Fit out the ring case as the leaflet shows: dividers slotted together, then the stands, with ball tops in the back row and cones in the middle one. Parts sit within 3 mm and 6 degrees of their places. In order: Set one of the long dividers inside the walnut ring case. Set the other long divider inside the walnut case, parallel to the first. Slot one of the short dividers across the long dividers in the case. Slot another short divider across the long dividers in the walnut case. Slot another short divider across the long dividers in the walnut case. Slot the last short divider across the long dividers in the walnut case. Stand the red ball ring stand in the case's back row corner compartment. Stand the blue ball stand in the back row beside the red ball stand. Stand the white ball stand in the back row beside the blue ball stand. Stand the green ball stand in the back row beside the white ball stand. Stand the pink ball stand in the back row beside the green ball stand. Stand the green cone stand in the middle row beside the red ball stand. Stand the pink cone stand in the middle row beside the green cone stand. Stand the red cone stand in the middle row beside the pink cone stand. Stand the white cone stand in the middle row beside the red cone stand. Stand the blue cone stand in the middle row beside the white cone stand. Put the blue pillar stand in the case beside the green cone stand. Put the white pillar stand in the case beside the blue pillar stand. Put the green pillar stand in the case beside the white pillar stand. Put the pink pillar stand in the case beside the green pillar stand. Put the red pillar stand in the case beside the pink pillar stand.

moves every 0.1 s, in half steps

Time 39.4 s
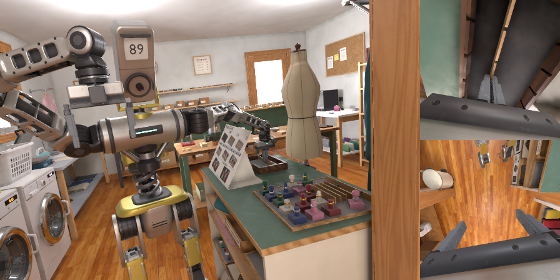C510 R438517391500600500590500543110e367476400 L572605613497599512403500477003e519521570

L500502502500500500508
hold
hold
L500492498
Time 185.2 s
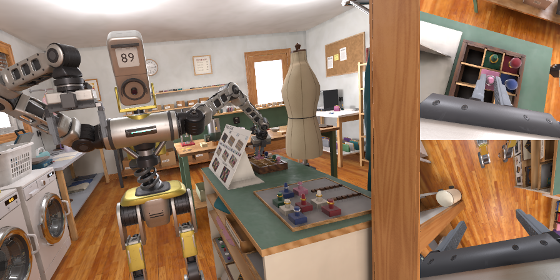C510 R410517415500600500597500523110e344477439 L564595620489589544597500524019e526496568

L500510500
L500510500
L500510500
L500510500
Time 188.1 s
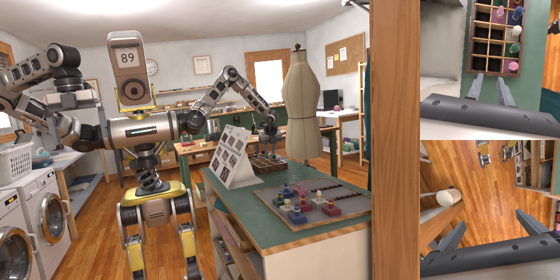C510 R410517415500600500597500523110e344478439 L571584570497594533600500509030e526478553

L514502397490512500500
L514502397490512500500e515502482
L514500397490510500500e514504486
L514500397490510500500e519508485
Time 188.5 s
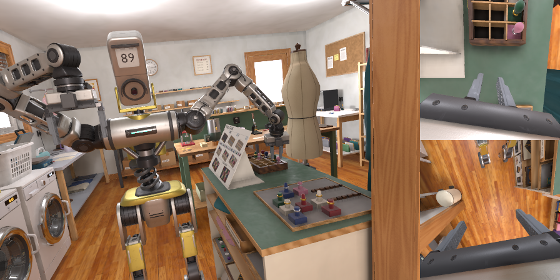C510 R410517415500600500597500523110e344478439 L574585547500596527600500501030e529477548

L514502397490512500500e521510483
L514502397490512500500e523514481
L514502397490512500500e525518482
L514500397490512500500
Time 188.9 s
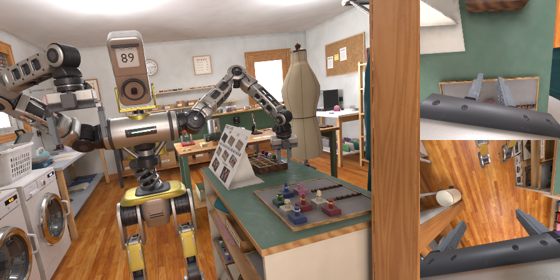C510 R410517415500600500597500523110e344478439 L577585524501598519600500491030e534480544

L514500397490510500500
L514500397490510500500
L514500397490512500500
L512502397489512502500
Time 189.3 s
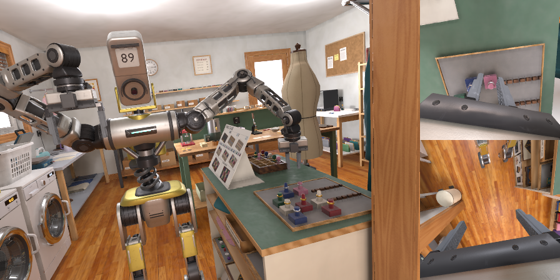C510 R410517415500600500597500523110e344478439 L580585501502599512599500483030e541486538

L512502397489510502500e534550477
L513500395490510500500e534558477
L510500396490512500500
L503500403492510501500
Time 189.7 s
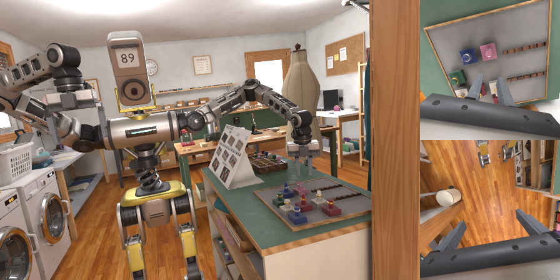C510 R410517415500600500597500523110e344478439 L582585478501600505597500474030e549499531

L496500410494508501500e530590476
L478504424494506501500
L451508441
L449516464496502499500e504512488
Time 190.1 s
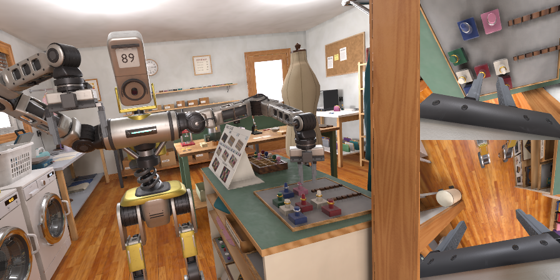C510 R410517415500600500597500523110e344478439 L577586461500600501596500471030e553516527

L470528483e500486488
L489526494e500488490
L496514497
L500502498
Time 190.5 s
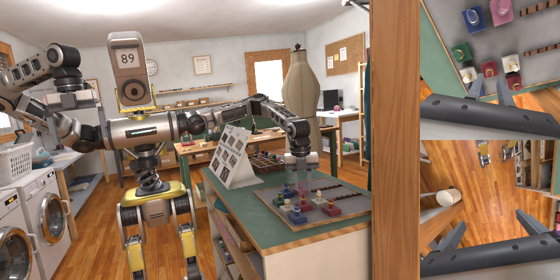C510 R410517415500600500597500523110e344478439 L573591459501600500595500470030e553514525

hold
hold
L500502500
L500512500500502500500
L498526500500504500500
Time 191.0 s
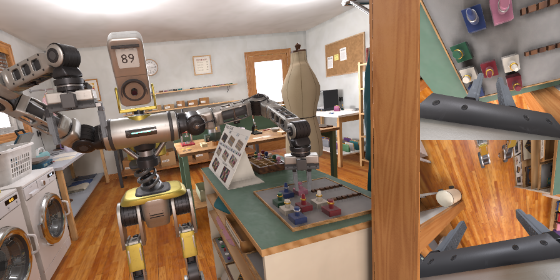C510 R410517415500600500597500523110e344478439 L572592459500600500595500469030e554515525

L498538500
L500544500500502500500
L500536498
L500522498
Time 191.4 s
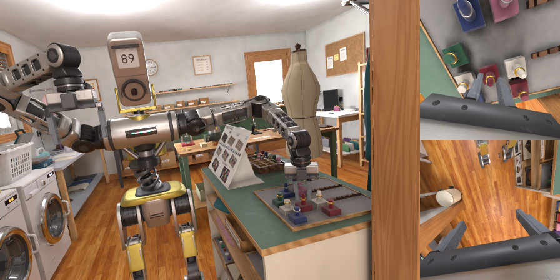C510 R410517415500600500597500523110e344478439 L572600459500600500595500468030e554516522

hold
L500502500
hold
hold
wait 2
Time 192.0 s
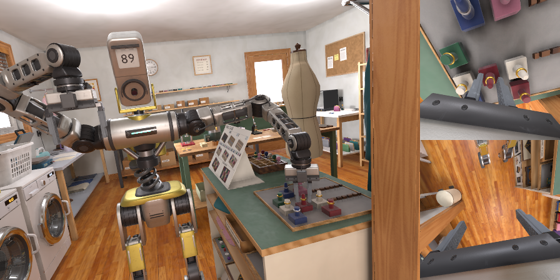C510 R410517415500600500597500523110e344478439 L572602459500600500595500468030e554516522

L500500500500500500470
hold
hold
hold
L500488500
